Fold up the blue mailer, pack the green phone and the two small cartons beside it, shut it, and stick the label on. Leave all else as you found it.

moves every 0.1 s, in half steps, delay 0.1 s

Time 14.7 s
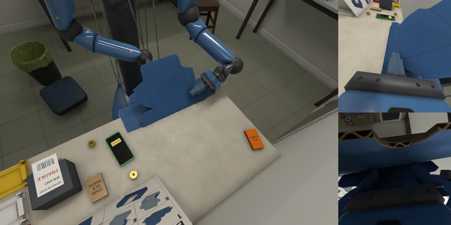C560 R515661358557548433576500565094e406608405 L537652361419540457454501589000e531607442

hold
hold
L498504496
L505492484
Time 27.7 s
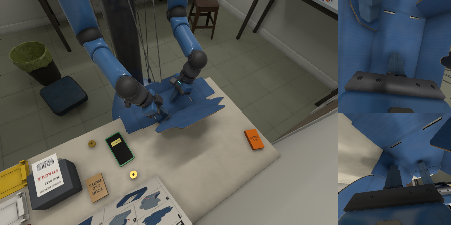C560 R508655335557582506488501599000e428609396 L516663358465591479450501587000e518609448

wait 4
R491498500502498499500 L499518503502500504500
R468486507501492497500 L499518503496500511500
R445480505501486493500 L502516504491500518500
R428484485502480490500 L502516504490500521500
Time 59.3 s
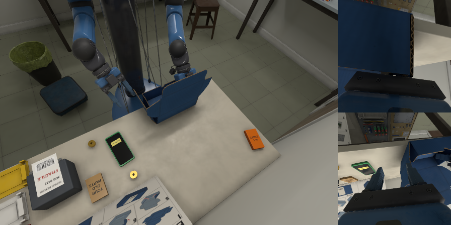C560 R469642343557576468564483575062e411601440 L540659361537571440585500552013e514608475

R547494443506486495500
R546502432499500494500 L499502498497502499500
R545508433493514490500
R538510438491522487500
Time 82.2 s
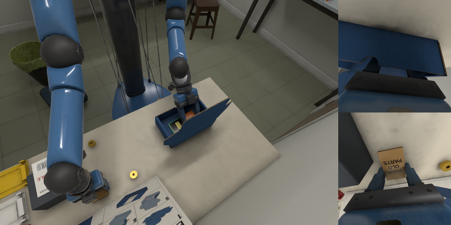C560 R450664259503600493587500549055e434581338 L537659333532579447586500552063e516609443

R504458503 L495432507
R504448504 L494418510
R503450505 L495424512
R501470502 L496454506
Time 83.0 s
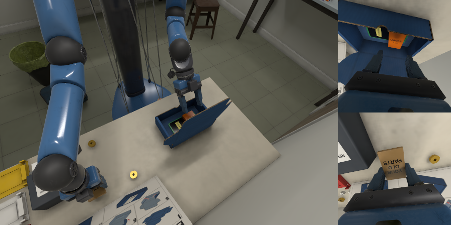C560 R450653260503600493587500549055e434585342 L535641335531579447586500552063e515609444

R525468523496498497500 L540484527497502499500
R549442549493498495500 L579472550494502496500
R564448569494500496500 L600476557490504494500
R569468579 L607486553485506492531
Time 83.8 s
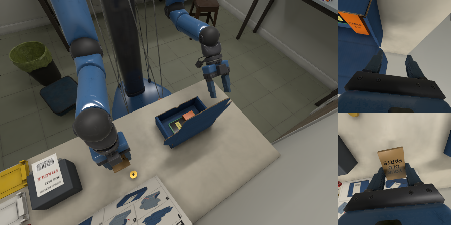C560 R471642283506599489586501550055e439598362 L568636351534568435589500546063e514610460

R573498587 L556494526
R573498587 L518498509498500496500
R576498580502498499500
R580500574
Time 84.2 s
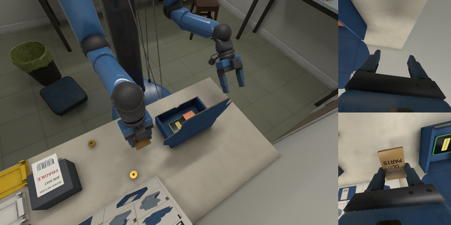C560 R487642302506599489586501551055e442603373 L581635357535562429590500544083e513610461

R588500563503498501500
R594500553505500502500
R597504545505500502500
R587518539505498502500
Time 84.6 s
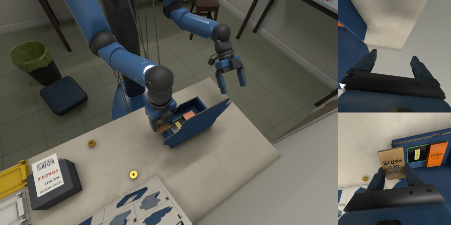C560 R506642316505599491586501551055e449602377 L581635357535562430590500544094e513610462

R560546526
R534572510502500499500
R513580500
R504570496502500499512
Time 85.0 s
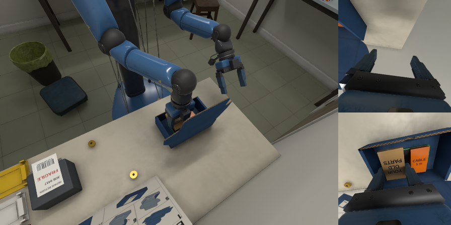C560 R521651322503600493585501552055e457599376 L581635357535562430590500544094e513610462

R500542496
R499514498
hold
R498490501
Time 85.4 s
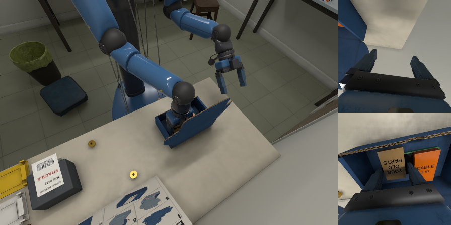C560 R521661322503600494586500552067e457598375 L581635357535562430590500544094e513610462

R496446504
R496402509497500499500
R500382509494500496500
R507378505488500495500
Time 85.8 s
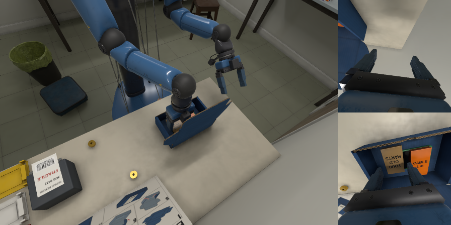C560 R521650323504600493585500552067e456599376 L581635357535562430590500544094e513610462

R518376500482500491500
R526376498478500487500
R527376495477500485500
R528378493478500487500
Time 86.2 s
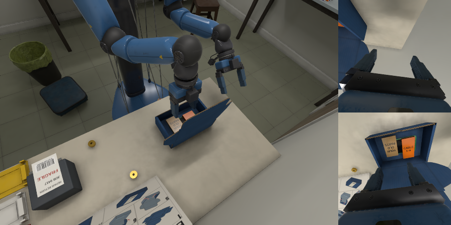C560 R524623323511597481586500552067e458598377 L581635357535562430590500544094e513610462

R535392480481500489500
R545416464487500493500
R553460449494500496500
R550498444
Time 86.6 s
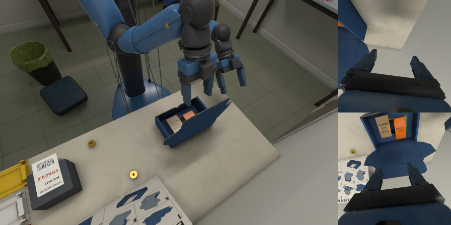C560 R532600319519593468585500552067e467593374 L581635357535562430590500544094e513610462

R530508462
R509502487499500498500
hold
hold
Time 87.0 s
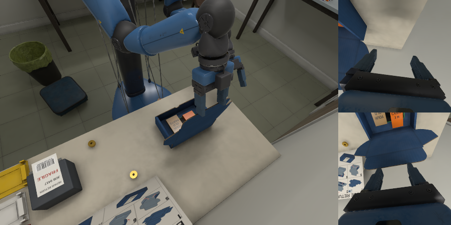C560 R539600310520592467586500552067e471588369 L581635356535562430590500544094e513610462

hold
hold
R502512499
R499520503
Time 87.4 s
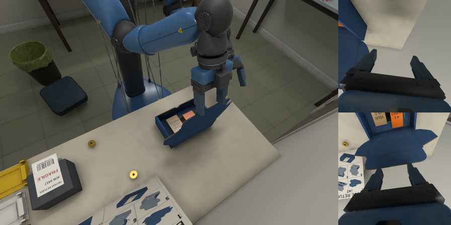C560 R539600311520592467586500552067e471588369 L581635357535562430590500544094e513610462

R489516519
R478516536
R475520539
R478526536
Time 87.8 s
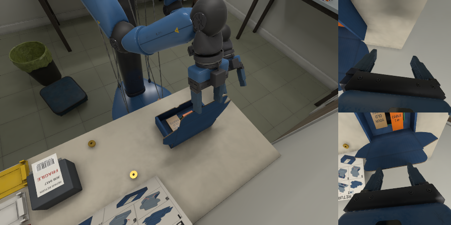C560 R537601315521592466586500552067e469591372 L581634357535562429590500544094e513610462

R479536535
R480548532
R484566526
R490574516
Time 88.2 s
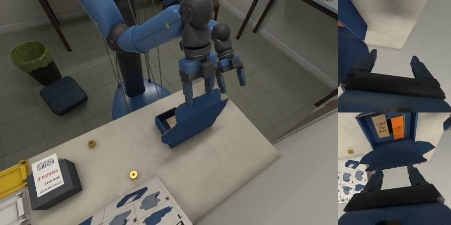C560 R532605323521591465586500552067e463596378 L580634357535561429590500544094e513610462

R495568507
R497562504
R503550496
R506536490
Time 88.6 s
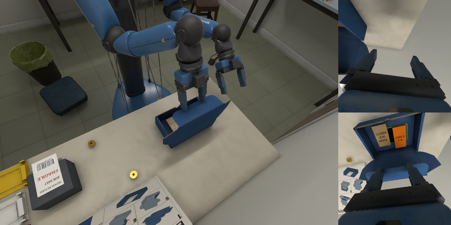C560 R530617325520592466586500552067e457600382 L581635357535562430590500544094e513610462

R504520491
hold
hold
hold
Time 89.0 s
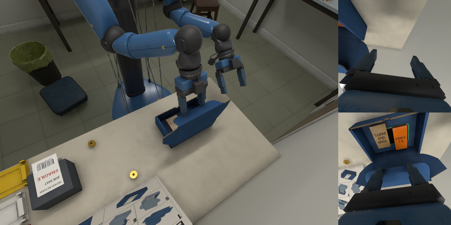C560 R531623324521592466586500552067e457601382 L581635357535562430590500544094e513610462

hold
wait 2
R497484504
R496464506
R503452496
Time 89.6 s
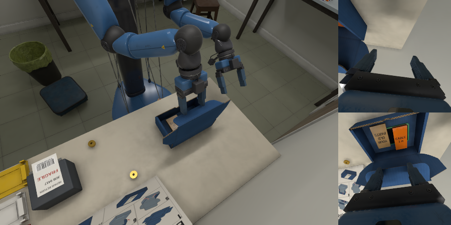C560 R531622324520592466586500552067e457601382 L581635357535562430590500544094e513610462

R504446482500500500527
R474444471496500497500
R436446463491498496500 L502500495
R405466445487498491500 L508496476
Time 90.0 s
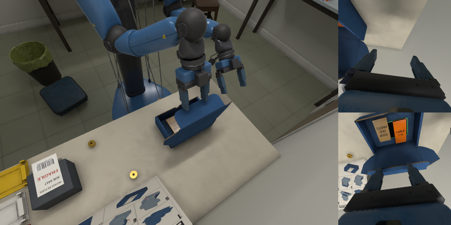C560 R529610321521591465585500552067e460598379 L581635357535562430590500544094e513610462

R393488426483496488500 L517492453
R397504415481496489500 L520492443501500502500
R410514406480496488500 L522494442
R438532395477496485500 L524494445
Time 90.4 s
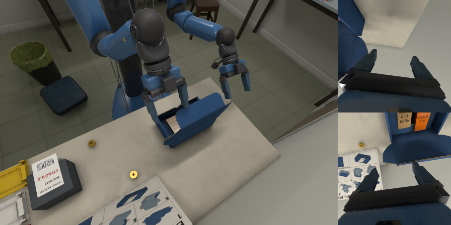C560 R507606306529585456584500554094e446603379 L584634348535562430590500544094e518610454

R462548385474496484500 L524494445
R476556380471496483500 L524494445502500499500
R484562387474496484500 L522494446
R503578425483496488500 L520494450501500502500
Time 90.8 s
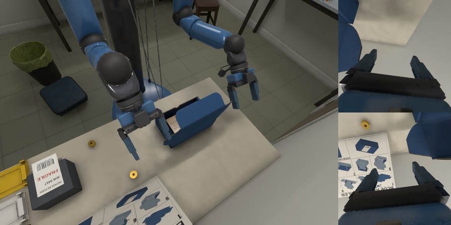C560 R497616281541571442582500558094e437605379 L590632336535563430590500544094e526608443

R518586464490498494500 L517494458501500502500
R518556491494500496500 L511496477
R510518502
L499496503
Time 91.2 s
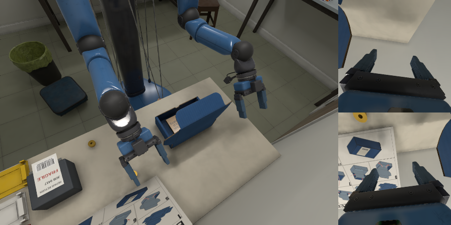C560 R498631270546563437581500559094e436605378 L593632326534563431590500544094e530605434

hold
hold
hold
R517500507501498502500 L489502496
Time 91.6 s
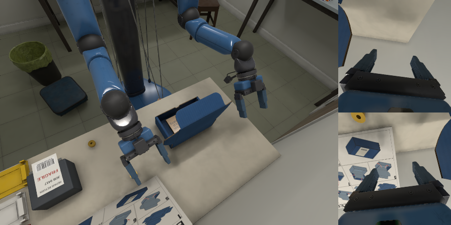C560 R499631270546563437581500559094e436605378 L593631327534563430590500544094e530605435

R528500515 L479500497500498500500
R513498522499498498500 L476498510499498498500
R495498530 L475498522497500499500
R490498538497500499500 L471500526497500499500
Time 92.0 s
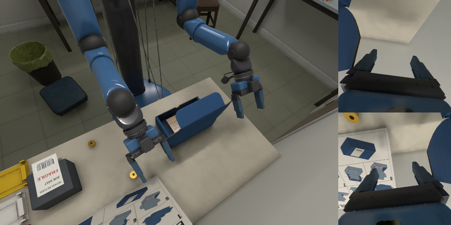C560 R502631273546563438580500560093e436605379 L590631327535563431589500545094e529606436

R495498543 L467498523
R504500547 L458500519
R511500548 L453500513
R519500546 L452498502
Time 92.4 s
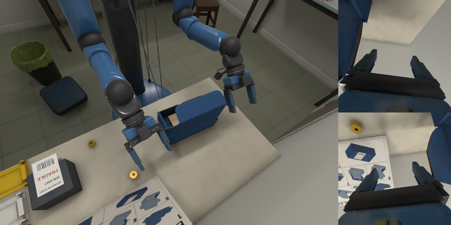C560 R501631282547562437580501560093e433608386 L582631332535562430589500545094e524608443

R525500541 L453498495
R529498530501500497500 L459498489
R518494518498502496500 L474496493497500499500
R504496516496502496500 L481496503494500496500
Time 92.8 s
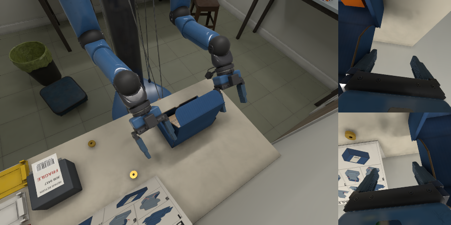C560 R505631290547562437580500561094e431609391 L573631332536562430589500545094e521609445

R496500524490500494500 L479500515491502496500
R487504536486500489500 L474506529486502494500
R480510546482498487500 L470510538479502490500
R479518547479496490500 L468520539479502486500
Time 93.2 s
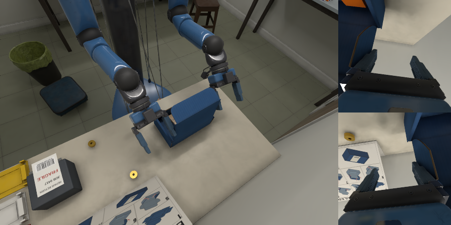C560 R504631294550555433580500559092e427610398 L570631335538555426589500545093e518610452

R483524542478494496500 L471526535484504481500
R488528533473490505500 L475528526494510474500
R493530526471488514500 L479530517504514467500
R496534520478488522500 L483534511509514469500
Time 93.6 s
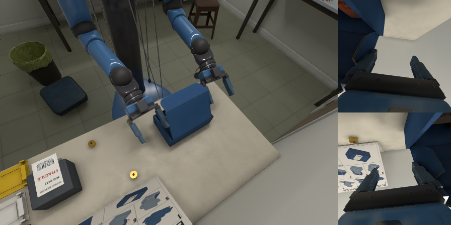C560 R499635303555539426578507562092e418610409 L564634344541540418590494543092e512609466

R503538514486490521500 L488536504511510477500
R506528508494492514500 L492526497509506487500
R509520504 L495516494
hold
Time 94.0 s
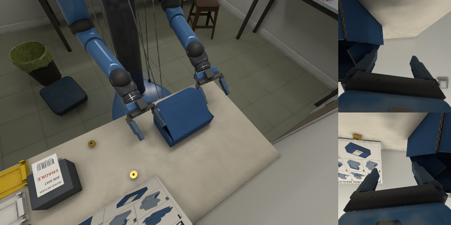C560 R497639306556535425573523565091e416609412 L562639347542536417591477535092e511609470

hold
hold
hold
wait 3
R493506490 L514502502
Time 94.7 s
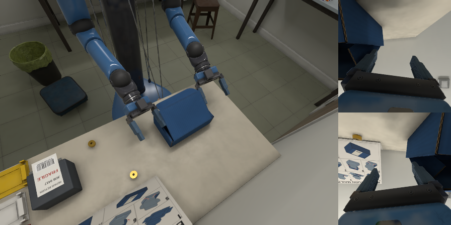C560 R497639306556536425572524565091e416609412 L562640347542536417591476535092e511609470

R478494482 L531500509505500502497
R470462486501494511500 L538510495516504514500
R472428498499486521500 L534518474526510525500
R492424515498474537500 L529520465530514529500
